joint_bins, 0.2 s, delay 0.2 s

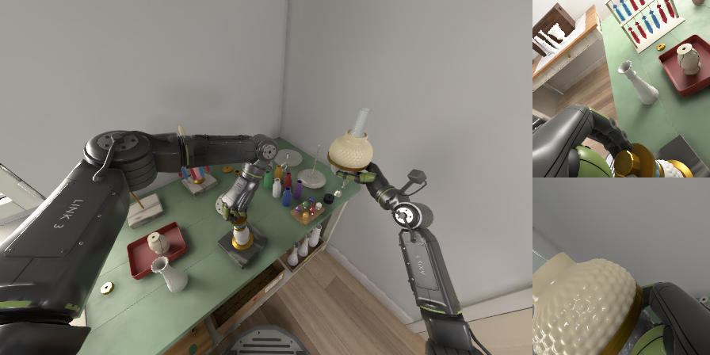R joints 8 27 7 110 -126 37 -116, 563 -254 291, 56 82 -11, 83 -56 0, 72, tips 15 5 124, 23 91 126, 6 93 125, -10 43 56, -22 41 51. L joints 95 10 -107 75 112 -111 -159, 436 93 205, -1 0 -100, 74 -67 -1, 23, tips 15 -26 124, 24 -65 126, 7 -64 126, -10 -43 56, -22 -42 51. Torso joints 451. Base. Head 1 43. Camera 107 -1 666, 73 1 -68, 1 -100 0

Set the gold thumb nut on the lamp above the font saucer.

128 128 128 128 128 128 128 150 128 128 128 128 128 128 128 128 128 128 128 128 128 128 128 125 141 132 122 153 145 181 101 128 126 128 129 129 128 128 129 128 128 128 131 127 128 131 128 128 128 128 128 128
